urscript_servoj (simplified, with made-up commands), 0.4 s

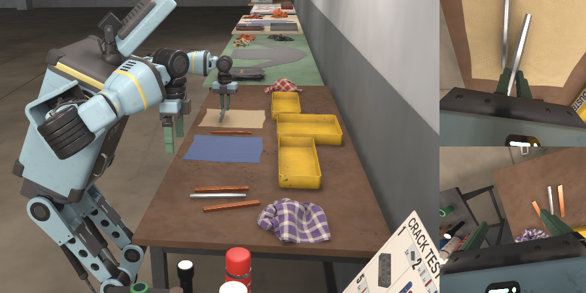R joints 141 68 -85 116 -68 110 -128, 393 -343 269, 0 0 -100, 0 100 0, 110. L joints 98 87 -73 87 89 -89 83, 416 611 75, 0 -1 -100, 99 -12 0, 16. Torso joints 413. Base. Camera 661 -1459 701, -12 92 -37, 99 13 -1
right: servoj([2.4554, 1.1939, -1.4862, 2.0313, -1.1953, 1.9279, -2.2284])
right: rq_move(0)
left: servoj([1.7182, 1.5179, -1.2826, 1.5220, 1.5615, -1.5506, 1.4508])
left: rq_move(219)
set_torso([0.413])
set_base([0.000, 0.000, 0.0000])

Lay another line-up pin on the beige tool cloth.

right: servoj([2.4553, 1.1953, -1.4863, 2.0318, -1.1954, 1.9282, -2.2293])
left: servoj([1.6769, 1.4581, -1.2766, 1.2519, 1.5464, -1.5101, 1.3520])
left: rq_move(255)
